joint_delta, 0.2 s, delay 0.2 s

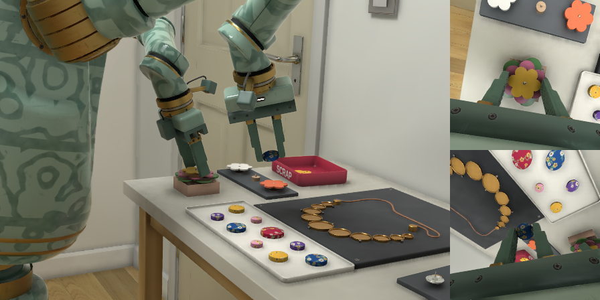R joints 130 32 -130 130 -122 62 -161, 441 -128 123, 31 9 -95, -86 46 -24, 27. L joints 96 25 -109 129 -156 100 81, 396 76 51, 34 1 -94, 3 -100 0, 54. Torso joints 272. Base. Camera -142 -1110 386, 44 87 -23, 90 -44 4

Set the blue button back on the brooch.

R500500500500500500500494 L499500500498500498499511 B500500500
